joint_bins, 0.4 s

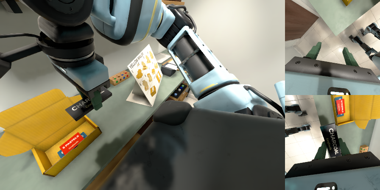R joints 141 35 -77 122 110 -101 -4, 380 -117 303, 20 1 -98, 98 6 20, 39. L joints 153 68 -89 135 113 -100 15, 344 282 283, 21 0 -98, -79 -59 -17, 71. Torso joints 412. Base. Head -51 43. Camera 163 -64 484, 46 -57 -68, -78 -63 0

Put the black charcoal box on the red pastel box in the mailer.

128 128 128 128 128 128 128 84 128 128 128 128 128 128 128 164 128 129 145 126 128 128
